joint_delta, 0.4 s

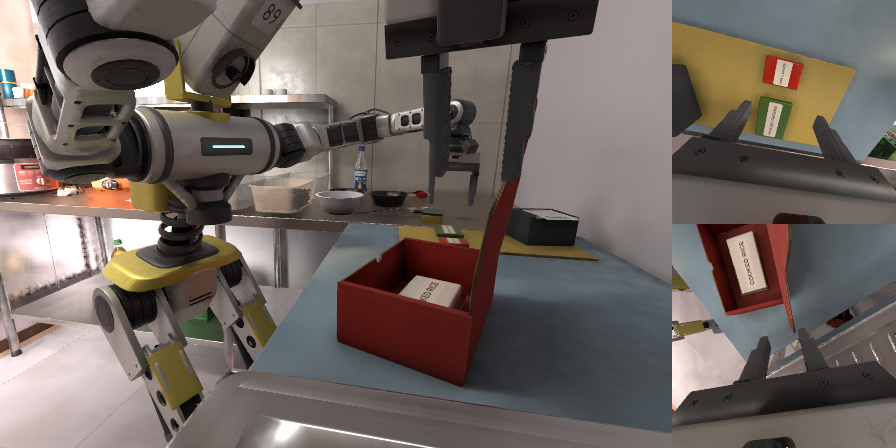R joints 110 15 -87 32 -72 106 -69, 586 -164 239, -1 26 -97, 100 3 0, 39. L joints 123 72 -116 92 -80 95 -49, 425 425 114, 0 0 -100, -92 -38 0, 85. Torso joints 287. Base. Camera 637 -424 249, -53 81 -24, 83 55 1

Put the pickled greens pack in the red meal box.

R501498500495500502498500 L518553479436467512390500 T498 B500500500
